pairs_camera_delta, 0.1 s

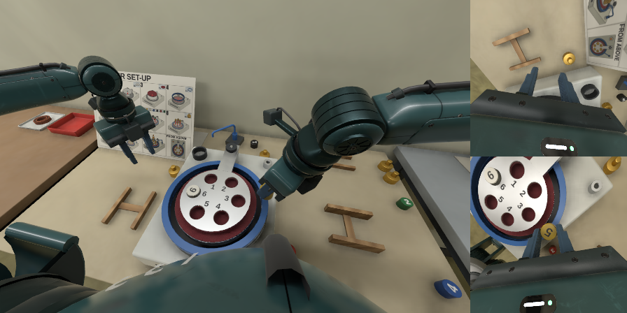R 72 66 370, -26 50 83, 67 -52 53, 30. L -258 -7 477, 0 70 71, 67 -53 52, 41. Base. Head 12 45. Camera 1266, 0 -71 -71

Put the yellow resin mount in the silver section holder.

R: position x=-49 y=-3 z=-17 rotation rx=+0.1 ry=-0.1 rz=+0.1 grip=-30 | L: position x=+0 y=+0 z=+0 rotation rx=+0.0 ry=+0.0 rz=+0.0 | base forward=+0 left=+0 turn_left=+0.0
